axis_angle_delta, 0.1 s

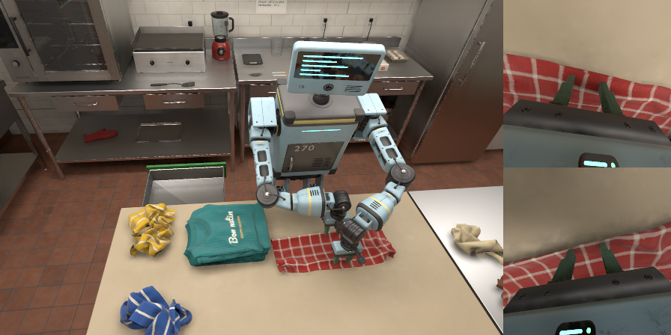R 374 53 851, 2 1 -100, -1 100 1, 46. L 525 47 851, 1 0 -100, 1 -100 0, 46. Base. Camera 1179 -444 2004, -74 10 -67, 11 99 3

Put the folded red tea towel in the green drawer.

right position: 0.0 0.0 -0.3
left position: 0.1 -0.1 -0.4
base: 0.0 0.0 0.0
